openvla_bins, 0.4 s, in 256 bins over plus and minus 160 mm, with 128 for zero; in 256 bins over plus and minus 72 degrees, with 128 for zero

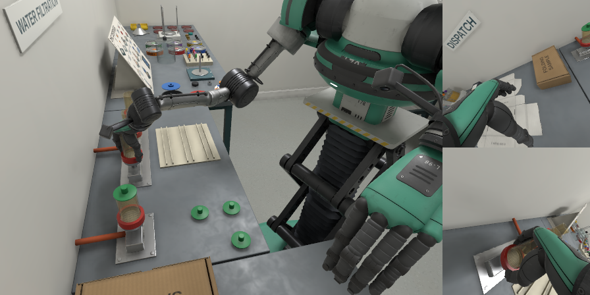R -263 15 794, -1 76 65, -78 -41 47, 53, tips 14 12 124, 21 80 125, 4 80 125, -12 75 122, -27 77 109. L 181 120 348, -4 80 59, 82 -31 48, 96, tips 15 12 123, 21 -106 124, 4 -106 125, -13 -107 122, -28 -104 102. Camera 585, 3 -80 -60

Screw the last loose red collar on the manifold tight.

128 128 127 128 142 138 102 128 128 128 128 129 128 128 129 128 128 128 128 128 128 128 128 128 128 128 128 128 255 128 128 128 128 128 128 128 128 128 128 128 128 128 128 128
